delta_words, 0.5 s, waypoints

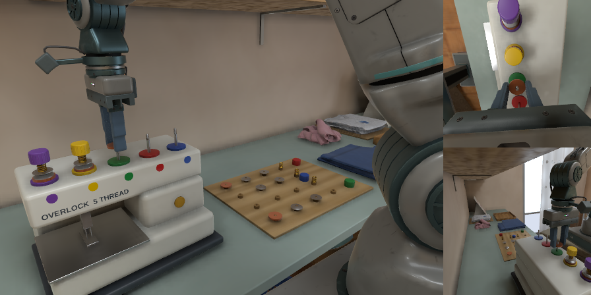R -198 171 521, -1 100 0, -62 0 79, 32. Base. Camera 418, -1 34 94, 100 2 0

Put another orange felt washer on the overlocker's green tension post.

R left 1 down 25 away 1 tipaway 0 close 9 B500500500
